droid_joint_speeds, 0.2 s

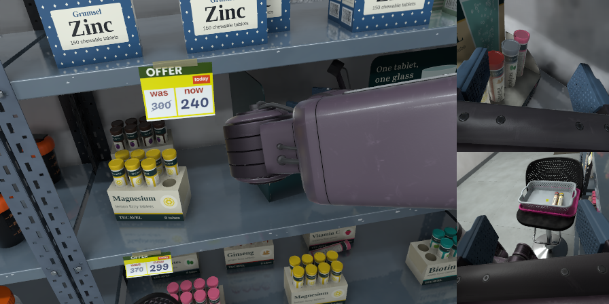R joints 16 41 -43 123 117 -50 104, 328 -21 162, -28 96 -7, 96 28 4, 94. L joints 51 54 -68 105 -17 -96 -78, 650 315 198, 80 59 -9, 59 -81 0, 94. Torso joints 310. Camera -102 579 555, 85 -8 -52, -14 -99 -8

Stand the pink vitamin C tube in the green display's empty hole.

[0.00, 0.00, 0.00, 0.01, -0.01, 0.01, 0.01, 0.00, -0.11, 0.15, -0.05, 0.41, -0.10, -0.04, 0.00, 0.00, 0.000]
